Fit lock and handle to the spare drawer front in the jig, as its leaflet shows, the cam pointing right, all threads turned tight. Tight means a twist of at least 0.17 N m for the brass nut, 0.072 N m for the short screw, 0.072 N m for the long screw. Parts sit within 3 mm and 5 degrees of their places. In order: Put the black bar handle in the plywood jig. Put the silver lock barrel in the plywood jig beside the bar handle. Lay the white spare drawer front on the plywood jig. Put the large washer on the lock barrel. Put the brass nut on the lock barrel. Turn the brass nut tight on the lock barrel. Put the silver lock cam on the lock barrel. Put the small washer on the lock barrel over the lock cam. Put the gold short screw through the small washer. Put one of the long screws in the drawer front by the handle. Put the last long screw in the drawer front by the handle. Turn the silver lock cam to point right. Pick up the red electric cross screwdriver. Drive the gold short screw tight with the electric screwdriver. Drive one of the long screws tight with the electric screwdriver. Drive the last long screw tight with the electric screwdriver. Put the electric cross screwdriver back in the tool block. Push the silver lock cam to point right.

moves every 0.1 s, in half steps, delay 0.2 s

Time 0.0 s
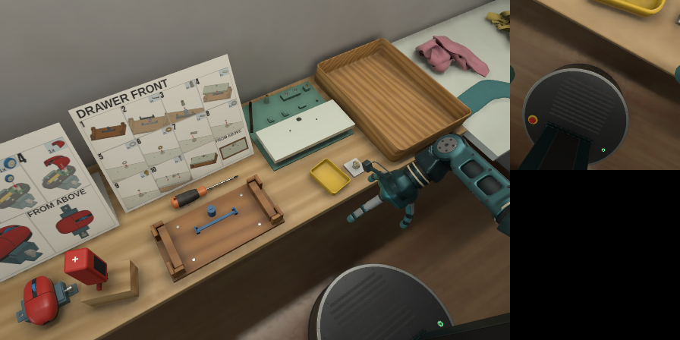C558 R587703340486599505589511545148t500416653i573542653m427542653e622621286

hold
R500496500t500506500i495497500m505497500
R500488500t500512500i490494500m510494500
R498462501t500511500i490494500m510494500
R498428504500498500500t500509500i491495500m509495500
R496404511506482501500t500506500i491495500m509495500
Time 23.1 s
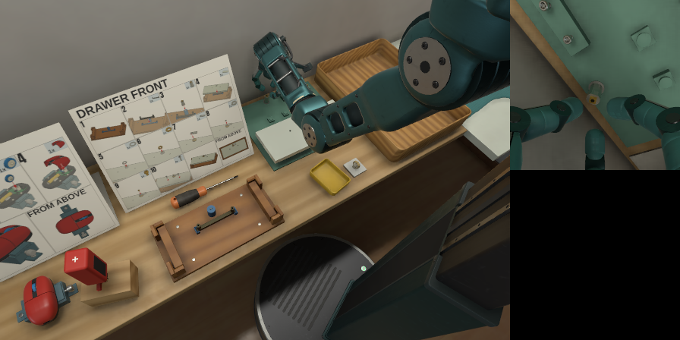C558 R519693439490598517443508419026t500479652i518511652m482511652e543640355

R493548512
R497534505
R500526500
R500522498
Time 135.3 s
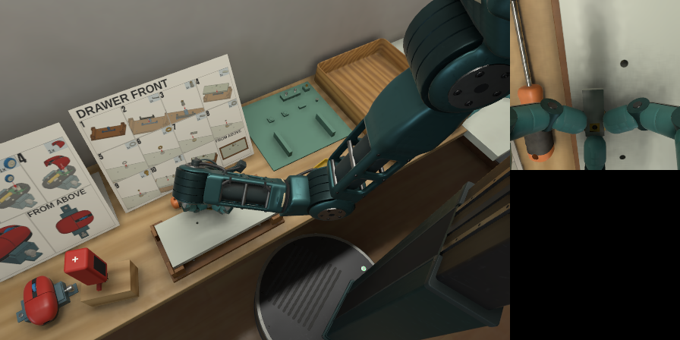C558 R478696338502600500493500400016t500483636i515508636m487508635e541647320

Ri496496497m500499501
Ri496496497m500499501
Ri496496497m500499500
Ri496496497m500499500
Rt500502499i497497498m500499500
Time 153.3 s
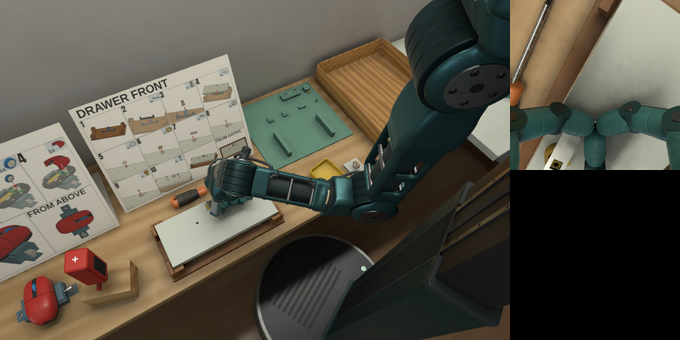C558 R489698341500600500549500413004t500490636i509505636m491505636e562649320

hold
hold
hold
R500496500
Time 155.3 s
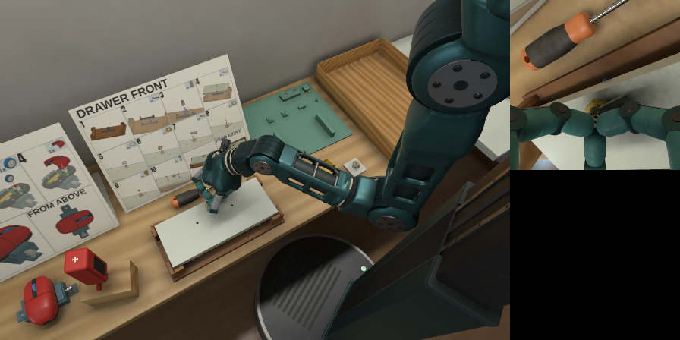C558 R478692339468593483582519446004t500490636i509505636m491505636e572648315

R498504499
R497508497
R497508497
R498506499
hold
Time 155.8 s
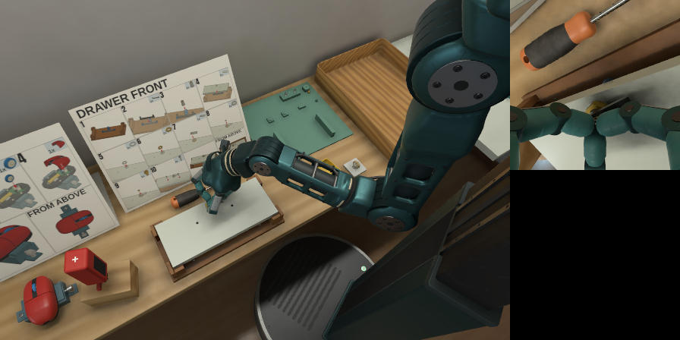C558 R478693339468593483582518446004t500490636i509505636m491505636e572648315

R500504500
hold
hold
R500500500
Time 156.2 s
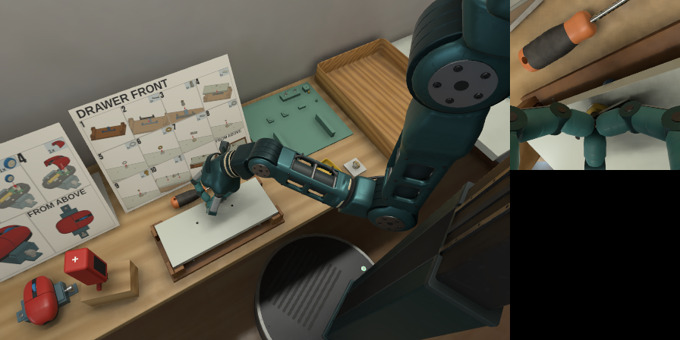C558 R477694339468593483582519446004t500490636i509505636m491505636e572648316

hold
Rt500502499i497498498m503498498
Rt500501499i499499499m501499499
Rt500499500i501500500m499500500
Rt500498500i501501500m499501500
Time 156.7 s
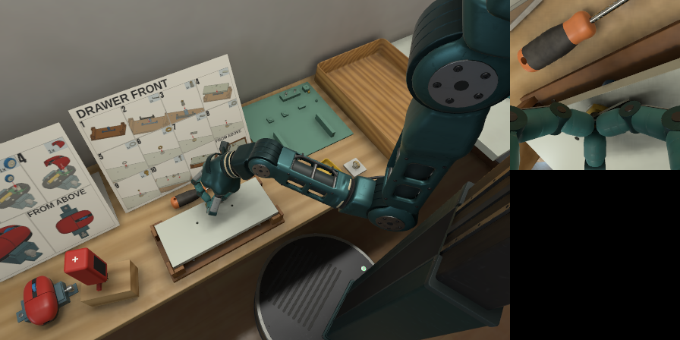C558 R477694339468593483582519446004t500490636i509505636m491505636e572648316

Rt500497500i502501500m498501500
Rt500497500i503502500m497502500
hold
hold
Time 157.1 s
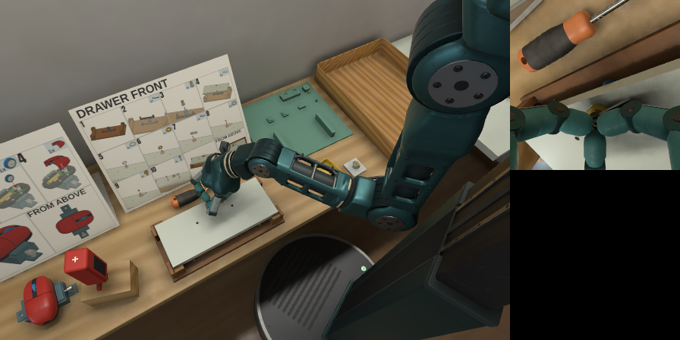C558 R477694339468593483582519446007t500488636i510506636m490506636e572648316

Rt500499500
hold
hold
hold
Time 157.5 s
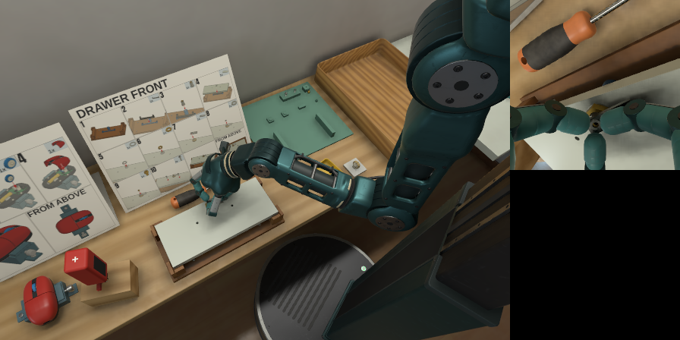C558 R477694339468593483582519446012t500486636i512507636m487507636e572648316

hold
R500498500
R502494500
R502490501
R505484503
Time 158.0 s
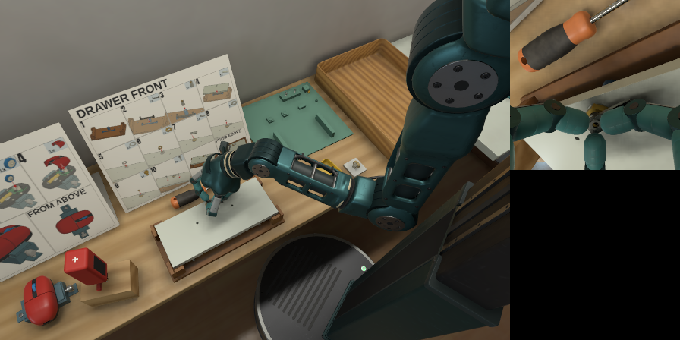C558 R477694339468593483582519446012t500485636i512507636m487507636e572648316

R507482504
R507488502
hold
hold
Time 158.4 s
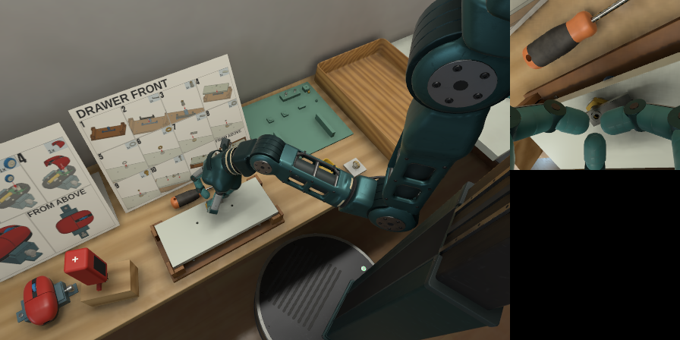C558 R478691339468593483582519446012t500485636i512507636m487507636e572648315

hold
R498492500t500499500i501501500m499501500
R501484506500502500500
R520472532500518492500
R540464562500536484500
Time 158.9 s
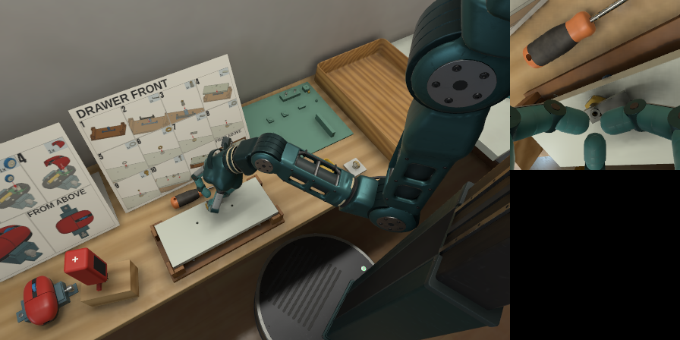C558 R479690339468593483582519446013t500485636i513507636m487507636e572648315

R552466586506546484500
R561476596515548486500
R564484602521544486500
R564488602523538486500
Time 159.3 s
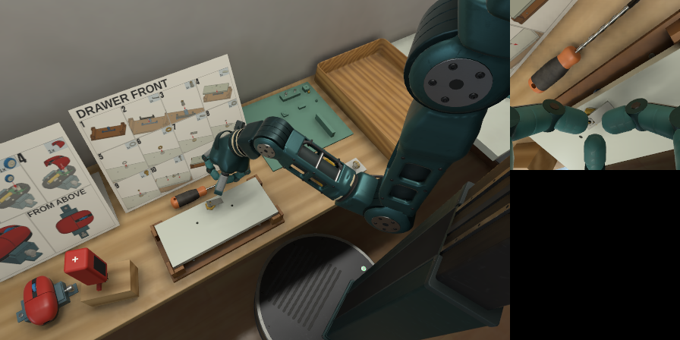C558 R486684351472596491570513430015t500485636i514508636m486508636e571649315

R565492604522538488500
R567494603521538495500
R567498603519540503500
R567500603518540508500
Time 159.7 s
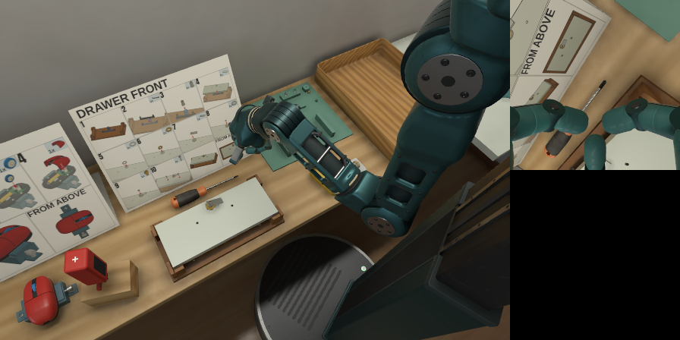C558 R500681372481597511548520415015t500485636i514508636m486508636e569649313

R567502605519538510500
R567504605519534512500
R567506605518530508500
R565508605517526504500
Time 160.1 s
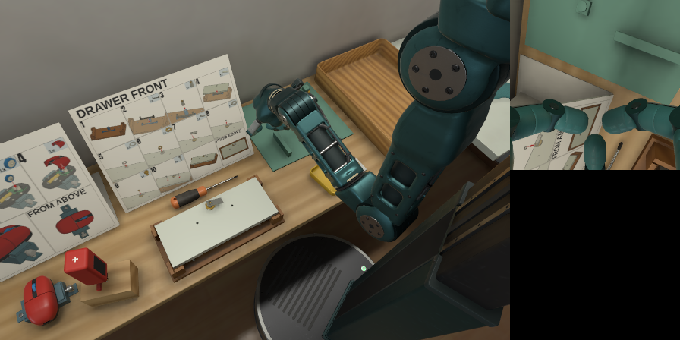C558 R512681391482595526526530408015t500485636i514508636m486508636e567649311

R565510604515526501500
R565512605508526500500
R565516605496526499500
R564518608481526497500
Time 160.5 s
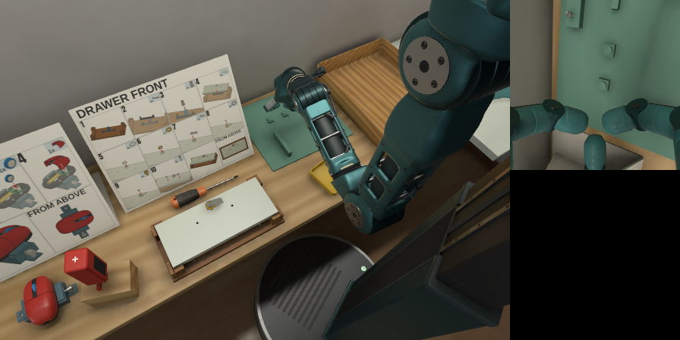C558 R527682416485590542503543410015t500485636i514508636m486508636e562649316

R562522608469526493500
R561526606463524493500
R556532593461520493500
R549534581464516495500
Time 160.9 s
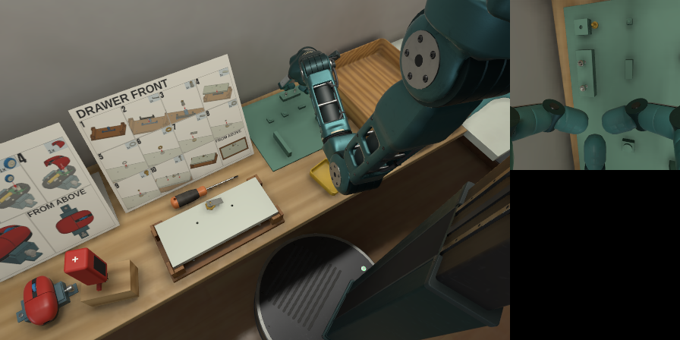C558 R541687438494594533486532406015t500485636i514508636m486508636e556647339

R535532559472510495500
R522526540481504497500
R511516518491502498500
hold
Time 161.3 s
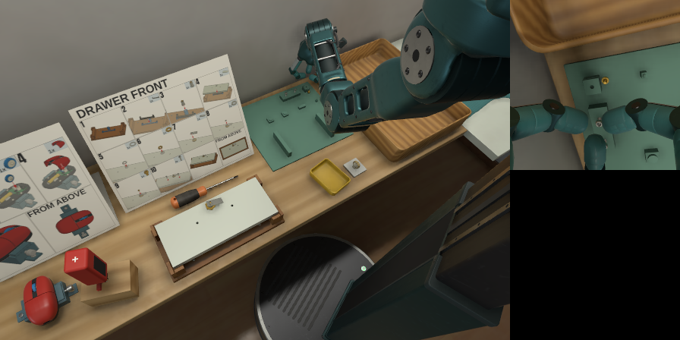C558 R552694454500600508476507403015t500485636i514508636m486508636e555635367

hold
R500498500
R500496500
R501474496502504500500
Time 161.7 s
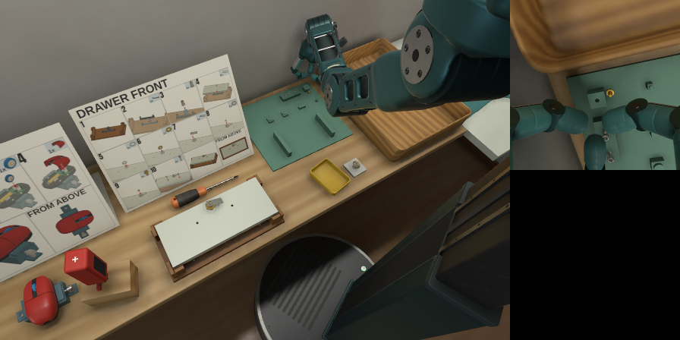C558 R553696456500600504475504403015t500485636i514508636m486508636e555632372

R499448486504512501500
R498436474514530505500
R499442461520550507500
R500458457525560510500
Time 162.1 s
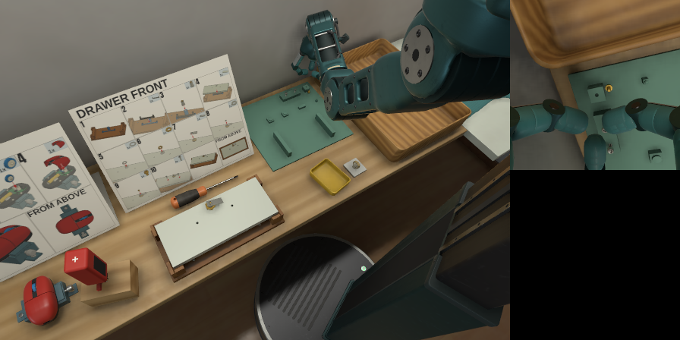C558 R553690455500600505471505404015t500485636i514508636m486508636e555634369

R498472457526564514500
R498486457527564518500
R500492457526564522500
R500498457527560524500
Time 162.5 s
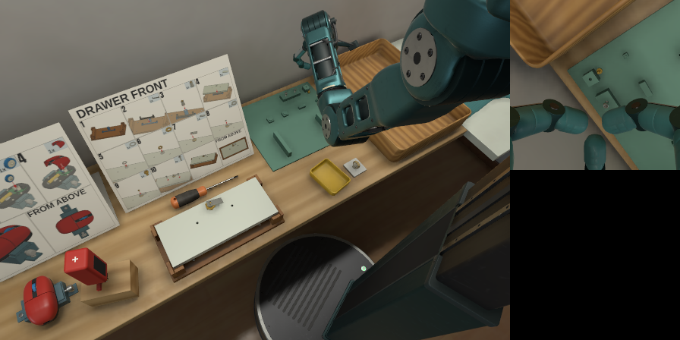C558 R553681448499597523436517425015t500485636i514508636m486508636e553641357

R499500455525560527500
R498504451524558531500
R498508451525556533500
R498510451519544528500
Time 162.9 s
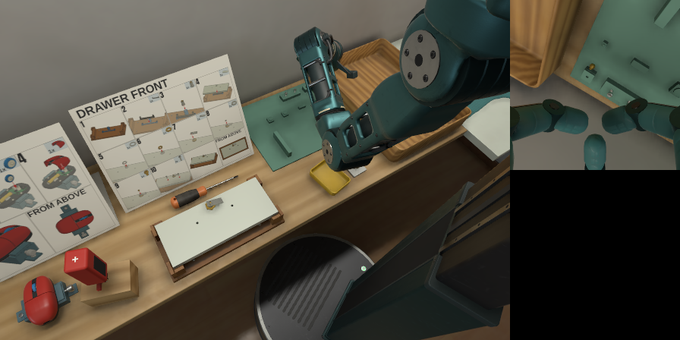C558 R552679440497591541410516459015t500485636i514508636m486508636e554645345

R499510453514532521500
R499506469507518513500
hold
hold
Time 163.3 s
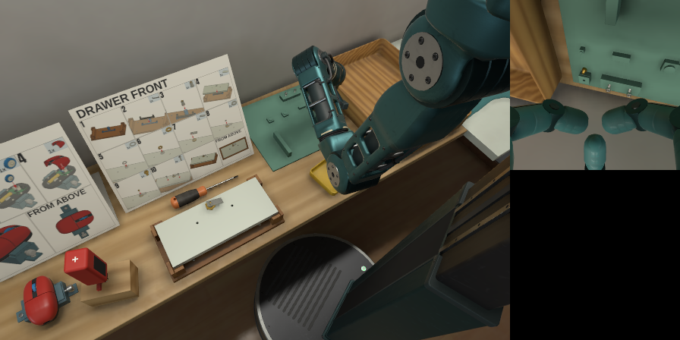C558 R552681429496582558400497497015t500485636i514508636m486508636e556648334

hold
hold
Rt500493506i506503506m494503506
Rt500475515i523513516m477513516
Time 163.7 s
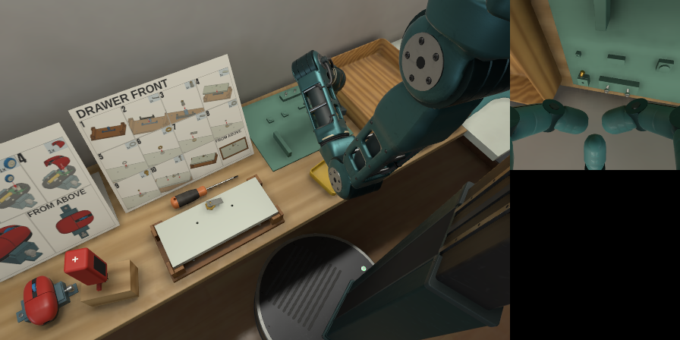C558 R552681427496581559400495500015t500485636i514508636m486508636e556648332

Rt500452518i541523518m460523518
Rt500444509i549529509m451528509
Ri535520501
Rt500478497i521512497m479512497
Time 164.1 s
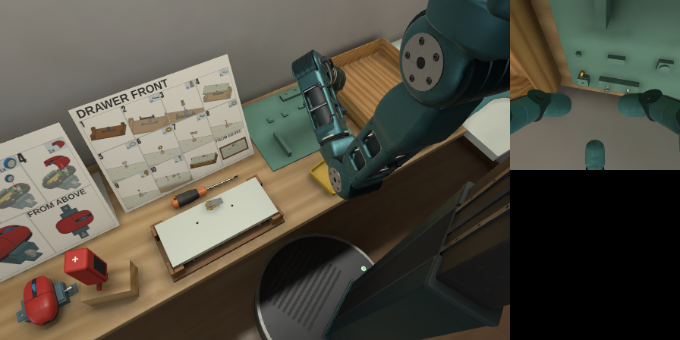C558 R552681427496581558400495500065t500459652i535520652m465520652e556648332

Rm491505498
hold
hold
Rt500501500
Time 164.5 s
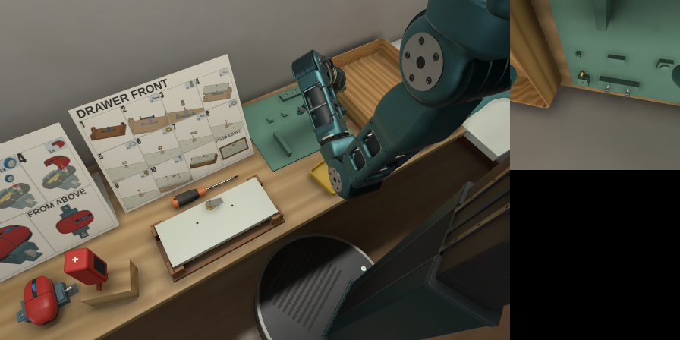C558 R552681427496581558400495500147t500418653i571541653m430541653e556648332

R500502500500500502500t500512500i495497500m505497500
R500502500501502506500t500513500i490494500m510494500
R500500498502506508500t500510499m509495499
R500500498503508512500t500506499i491495499m509495499
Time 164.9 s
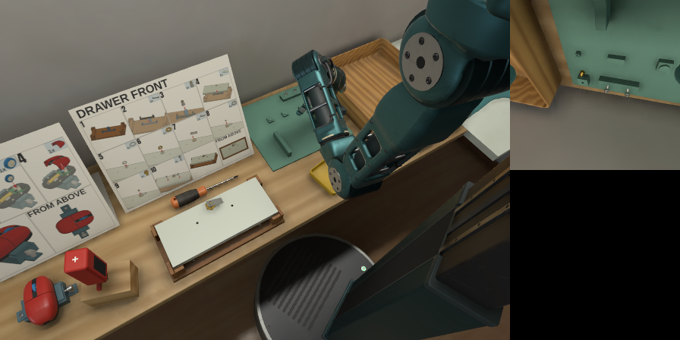C558 R552681428496581558400495500148t500417653i572542653m427542653e556648332

R500500500504508516500t500505500i491495500m509495500
R502500500505510519500t500504500i491495500m510494500
R502500500503514522500t500505500i490494500m511494500
R502500500504514524500t500507500i491495500m510494500
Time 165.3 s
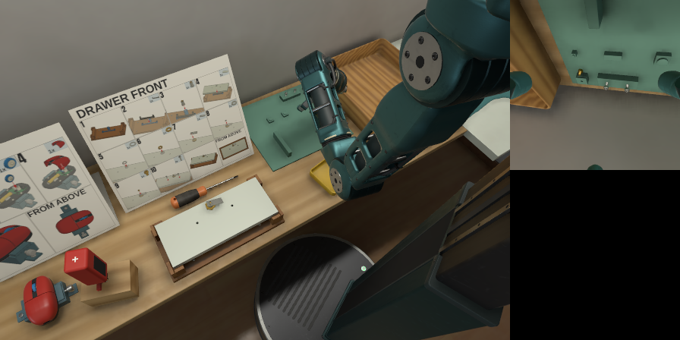C558 R552681427492579561401486505119t500432652i558534653m441534652e557649332

R500500500505516528500t500508500i490494500m510494500
R502502500503518530500t500508500i490494500m510494500
R502502501502518533500t500508500i490494500m510494500
R503500503500520535500t500508500i490494500m510494500
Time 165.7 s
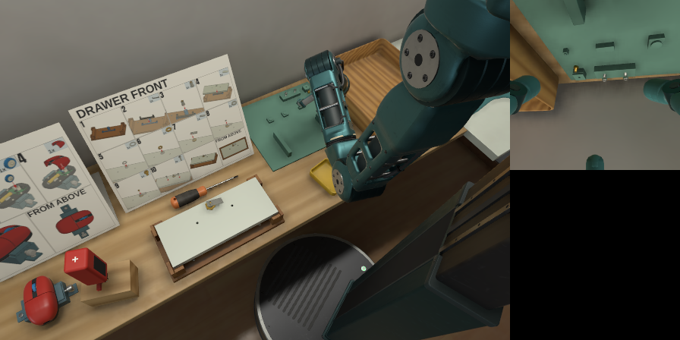C558 R552681428485575565406469514095t500440652i547527653m454527652e558649330

R503500503501520537500t500508500i489494500m510494500
R501500506501520537500t500511500i489494500m510494500
R501500506499522539500t500512500i489494500m511494500
R502500508497522540500t500512500i489494500m511494500
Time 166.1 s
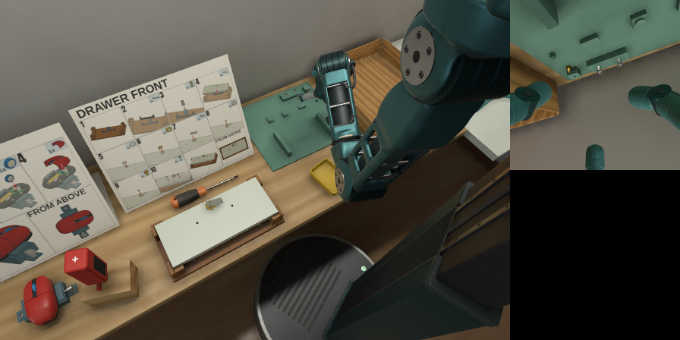C558 R552681428476569568420447526070t500450652i535520653m466520653e559649330

R504504507496522540500t500512500i489493500m511494500
R502506508494522541500t500512500i488493500m511494500
R502506508491522539500t500512500i494497500m507496500
R502506510491520539500t500512500i494497499m505497500
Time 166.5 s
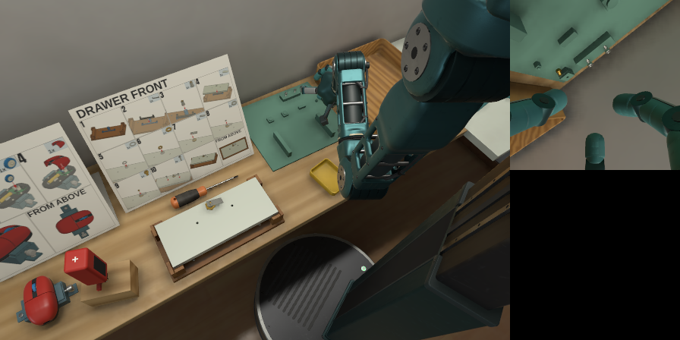C558 R552681430469562572443427538040t500465653i522513653m479512653e560649331

R502508510489520538500t500512500m503498499
R502510510489522538500t500502499i494497498m505497498
R502510510488522536500t500503498i492495496m508495496
R502510510486522534500t500502500i501500500m499500500
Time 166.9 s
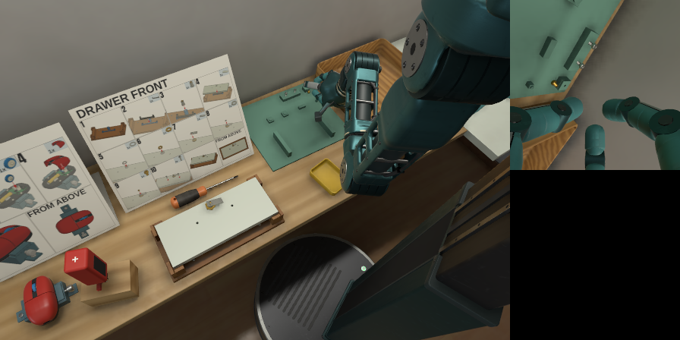C558 R552683432463557574473418550018t500480653i514508653m486508653e561648334

R503510512483522531500t500505499i499499499m501499499
R503512512484522529500t500505499i497498499m503499499
R501514512484520529500
R501514512484520529500t500499501i503502502m497502502
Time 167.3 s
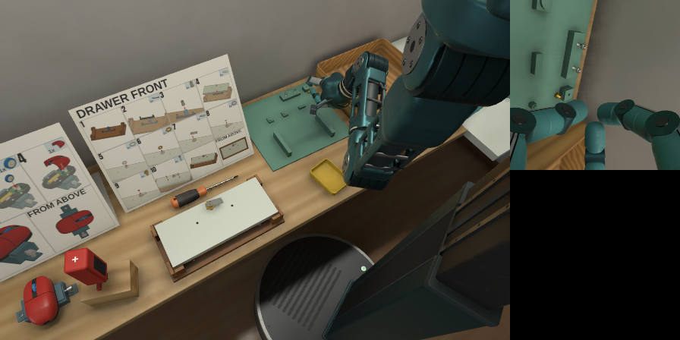C558 R553685434462554575503420560010t500484652i510506651m490506651e563648337

R503514512486520528500t500499501i502501501m498501501
R503512512488520526500t500499502i505503502m496502502
R503514512487518524500t500500501
R500514510487516524500i502501501
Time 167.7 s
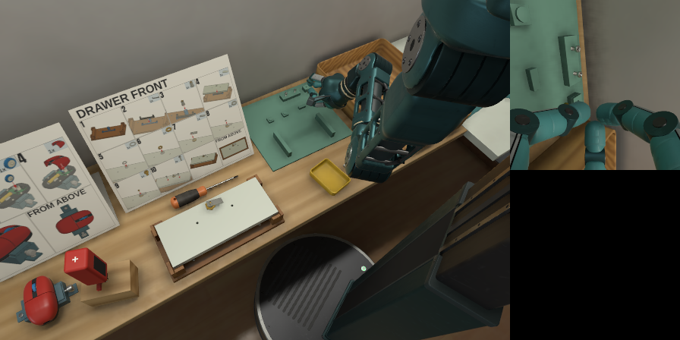C558 R553688437462554575529430566008t500486652i510506651m490506651e565647341

R502514510489516521500
R502514510489514521500
R500514510490512519500
R501512512492512516500
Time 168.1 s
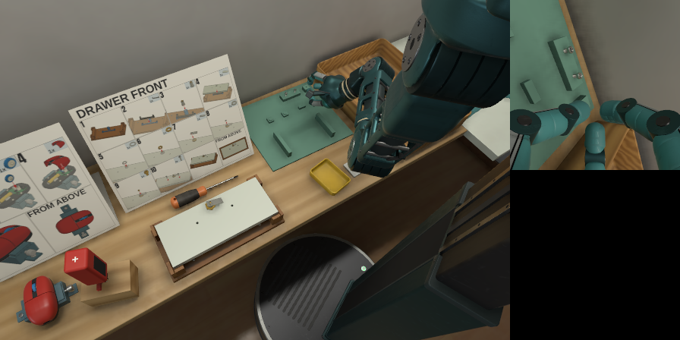C558 R554691439462554575548443566011t500486653i512507652m488507652e567646344

R502512510493510512500
R502514508494508510500
R502512508496506509500
R502510508498504507500
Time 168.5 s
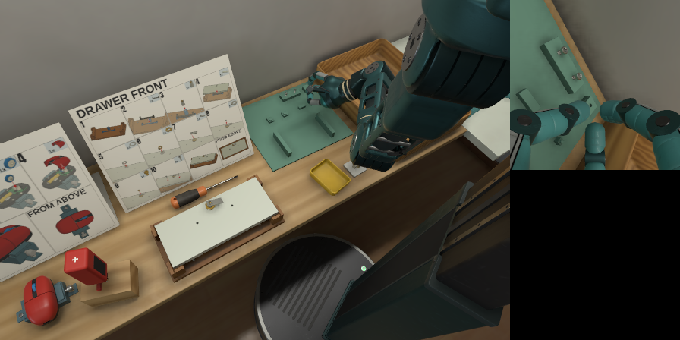C558 R554694441462555574560454565011t500486653i512507652m488507652e568645347

R502510508
R499510506
R499508506
R501508506
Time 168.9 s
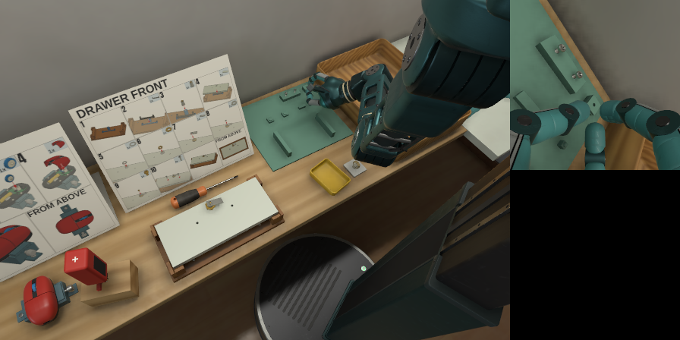C558 R555696443461554575564458564011t500486653i512507652m488507652e569644349

R501506504
R500504502
R500504502
hold
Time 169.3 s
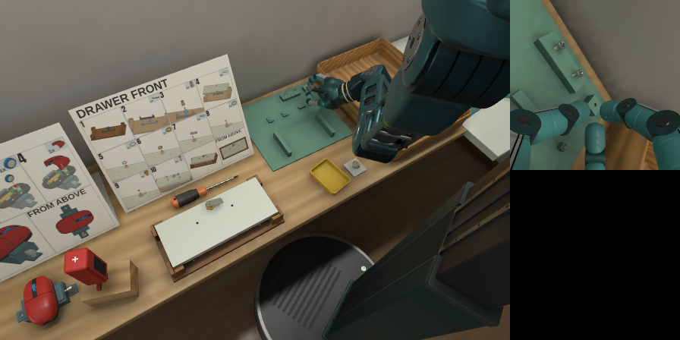C558 R555698444461554575564458564011t500486653i512507652m488507652e569643351

hold
hold
R503508503
R506514509498502500500
R509518510
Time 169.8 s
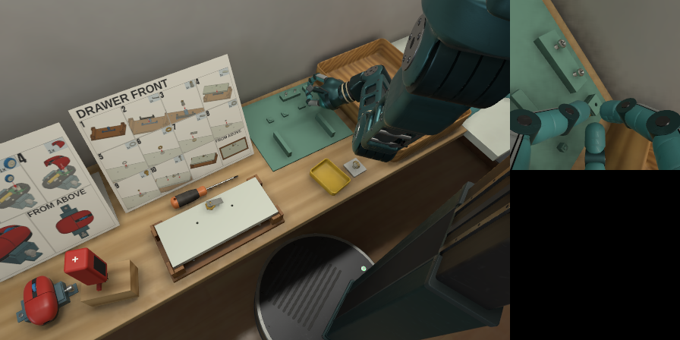C558 R555698444461554575564458564011t500486653i512507652m488507652e570643352

R511518510
R511518510
R508516508
R505510505
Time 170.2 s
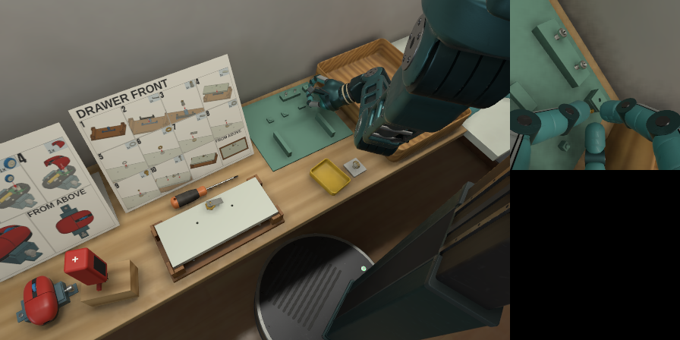C558 R556702446462555574565458564011t500486653i512507652m488507652e571641355

hold
R500500500
hold
hold
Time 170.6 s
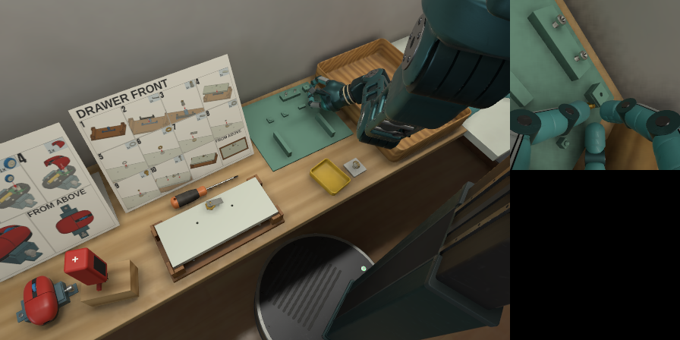C558 R558704447462555574565458564011t500486653i512507652m488507652e572640358

hold
R497504505500500502500
R494508510
R493508512
R493508512
R494506510
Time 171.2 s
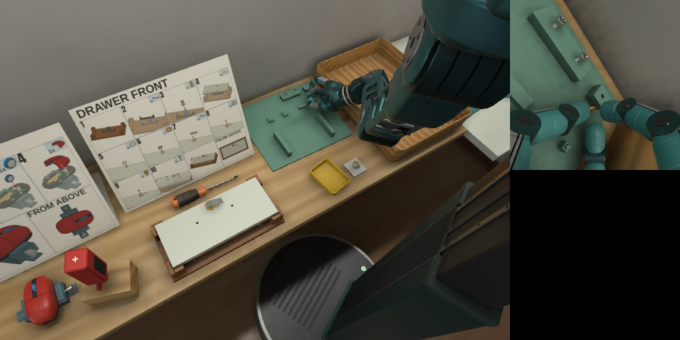C558 R557705448461554574565459564011t500486653i512507652m488507652e573639359

R496504509
R496502507
R498502507
R497500505
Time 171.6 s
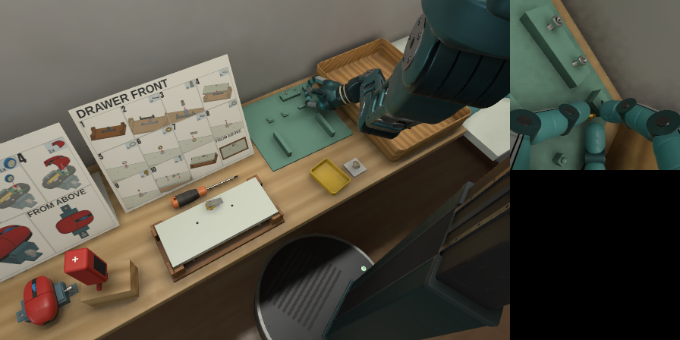C558 R556706451461554575565459564011t500486653i512507652m488507652e573637363

hold
R499500502
hold
hold
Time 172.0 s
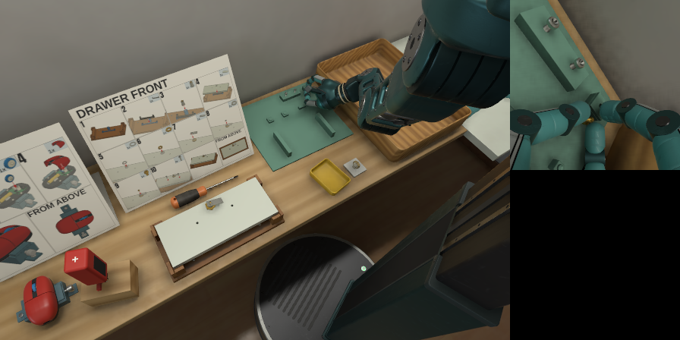C558 R555706452461554575565459564011t500486652i512507652m488507652e573636364

hold
Rt500501500i499499500m501500500
Rt500504498i495497497m505497497
Rt500506497i493496496m507496496
Rt500499500i501500500m499500500
Rt500502500i499499500m502499500
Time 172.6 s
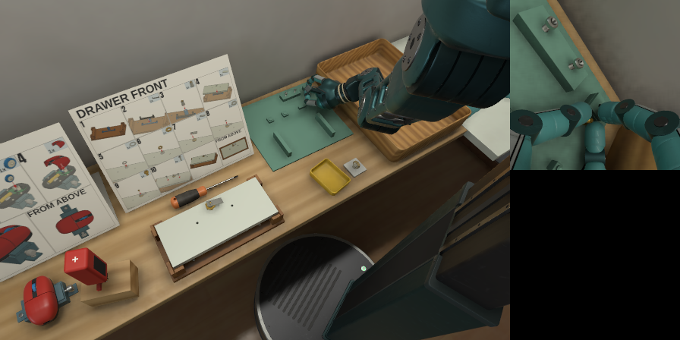C558 R555706452461554575565459564006t500488651i509505651m491505651e573636365

Rt500503499i497498499m504498498
Rt500502499i498499499m502499499
hold
R500500500i501501501
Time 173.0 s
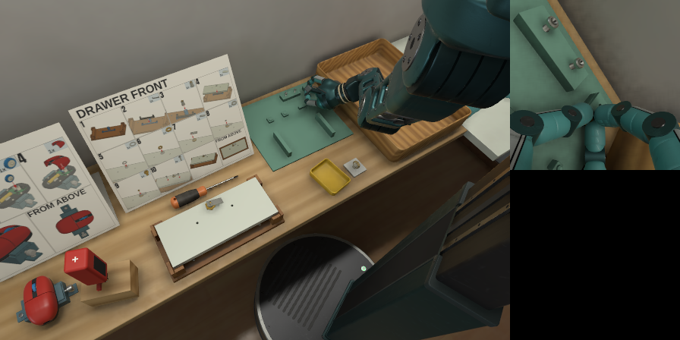C558 R555706452461554574565459564003t500489652i507504650m491505651e573636365

Rt500501500
hold
hold
R500498500
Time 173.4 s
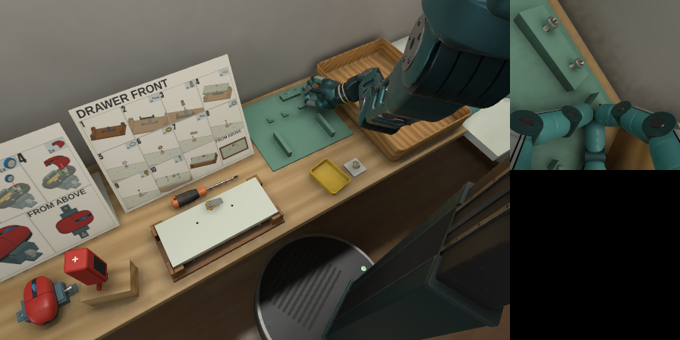C558 R555706452461554574565459564003t500489651i508504651m491505651e573636364

R500496498i499499500
R501494498
R501492496
R501494498t500502500m502499500
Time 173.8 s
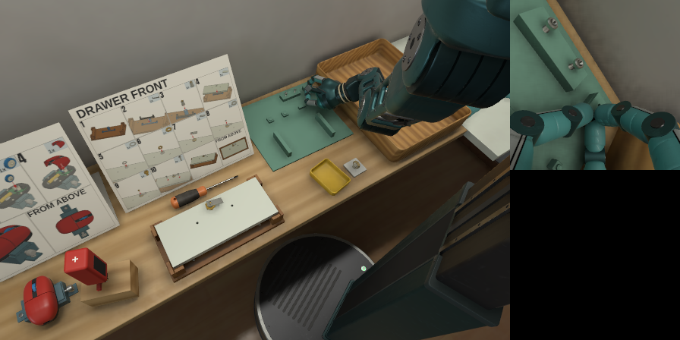C558 R555706451461554574565459564003t500489652i507504651m491505651e573636364

hold
Rt500502499
Rt500502499i498499499m503498499
hold
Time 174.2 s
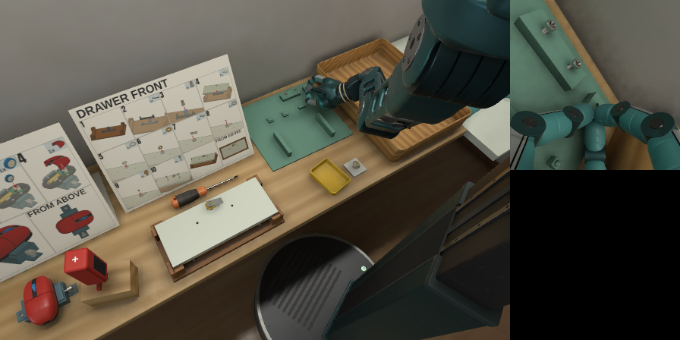C558 R556705451461554575565459564002t500490652i507504651m492505651e572637363

R503498495
R506496490
R508496484
R508496484
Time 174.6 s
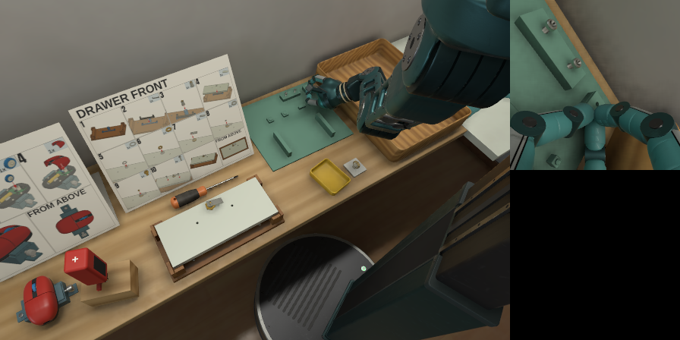C558 R556705450461554574565459564002t500490652i507504651m492505651e573637362

R508496484
R507496488
hold
hold
